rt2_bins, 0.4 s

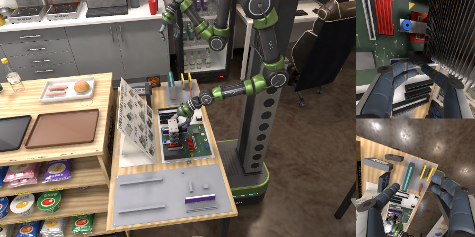R 390 -317 345, 0 0 -100, -91 -41 0, 65, tips 0 -42 145, 12 40 146, -12 40 146. L 406 200 60, 36 0 -93, 93 0 36, 6, tips 0 20 143, 12 -3 142, -12 -3 142. Base. Camera 493 1291 1068, -6 -75 -65, -99 11 -4

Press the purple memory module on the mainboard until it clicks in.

0 128 128 128 128 128 128 123 128 128 128 128 128 128 128 128 128 128 128 148 128 128 128 220 128 140 134 128 116 132 128 116 132 128 128 128
